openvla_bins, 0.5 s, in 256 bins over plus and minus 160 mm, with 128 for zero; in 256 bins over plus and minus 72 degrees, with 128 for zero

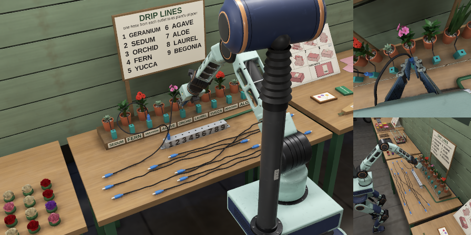R 32 -74 1763, -24 29 93, 91 -28 32, 12. Base. Camera 984, -8 -85 -52

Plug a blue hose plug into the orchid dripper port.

128 128 128 128 128 128 0 128 128 128
